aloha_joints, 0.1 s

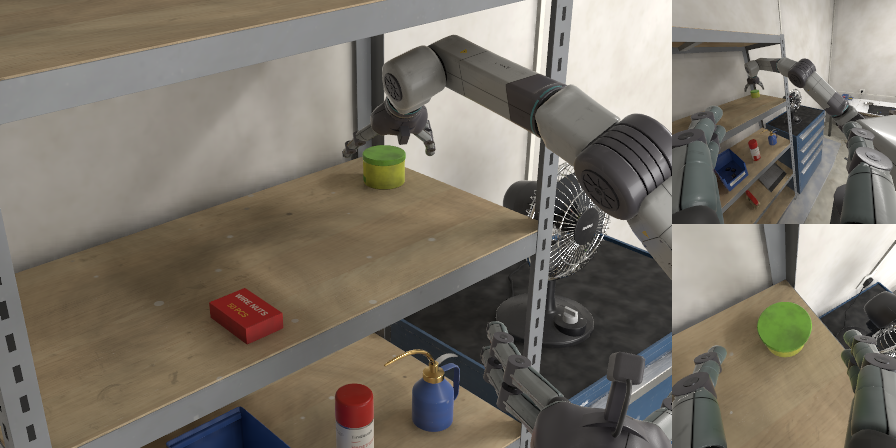R joints 142 14 119 55 11 53 -67, 544 -785 1488, 18 -65 -74, -96 -26 0, 126, tips 0 -73 145, 12 73 147, -12 73 147. L joints 69 32 -17 105 -58 73 -117, 350 77 1640, -8 -99 -7, -99 9 -15, 126, tips 0 75 145, 12 -74 147, -12 -74 147. Torso joints 416. Camera 480 660 2048, 10 -89 -44, -99 -10 -3
[1.209, 0.563, -0.288, 1.829, -1.004, 1.282, -2.039, 1.00, 0.000, 0.075, 0.145, 0.012, -0.074, 0.147, -0.012, -0.074, 0.147, 2.479, 0.236, 2.079, 0.956, 0.199, 0.931, -1.163, 1.00, 0.000, -0.073, 0.145, 0.012, 0.073, 0.147, -0.012, 0.073, 0.147, 0.416]

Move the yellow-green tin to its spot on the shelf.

[1.208, 0.564, -0.287, 1.830, -1.004, 1.282, -2.039, 1.00, 0.000, 0.075, 0.145, 0.012, -0.074, 0.147, -0.012, -0.074, 0.147, 2.466, 0.252, 2.078, 0.930, 0.205, 0.934, -1.167, 1.00, 0.000, -0.073, 0.146, 0.012, 0.073, 0.147, -0.012, 0.073, 0.147, 0.416]
